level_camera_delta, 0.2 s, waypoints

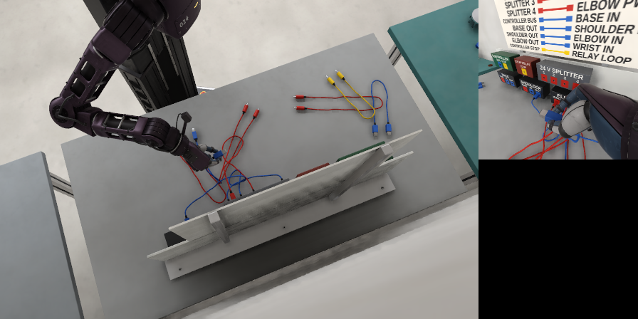R -84 1024 336, 54 78 31, 50 0 -87, 5, tips 14 27 104, 13 50 105, 6 38 53, -8 36 47, -18 35 43. Base. Camera 2058, -2 95 30, 100 2 0

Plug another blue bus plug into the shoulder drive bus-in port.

R501500502500500500495t500512496i502488496m500500500r500500500l500500500 B512532485
